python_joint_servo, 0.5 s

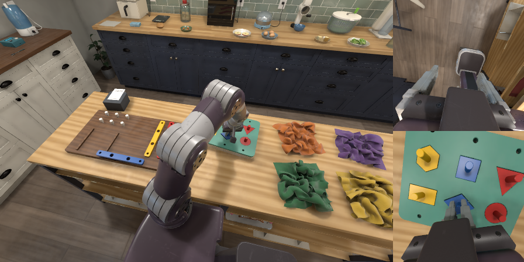R joints 115 29 36 78 25 26 -62, -105 -636 64, 7 -27 -96, -97 -26 0, 15. L joints 10 -2 18 128 0 36 -10, 316 231 187, 0 0 -100, 0 -100 0, 94. Torso joints 722. Base. Head -78 51. Camera -45 -76 752, 13 -61 -78, -98 -21 0
right.servo_j([2.010, 0.514, 0.637, 1.356, 0.437, 0.448, -1.081])
right.gripper.move(0.015)
left.servo_j([0.168, -0.031, 0.308, 2.232, 0.001, 0.634, -0.169])
left.gripper.move(0.094)
torso.move(0.722)
base.move(0.000, 0.000, 0.000)
head.move(-1.363, 0.896)

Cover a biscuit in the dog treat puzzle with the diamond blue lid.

right.servo_j([2.008, 0.533, 0.645, 1.346, 0.446, 0.435, -1.088])
right.gripper.move(0.008)
left.servo_j([0.167, -0.031, 0.307, 2.232, 0.001, 0.634, -0.168])
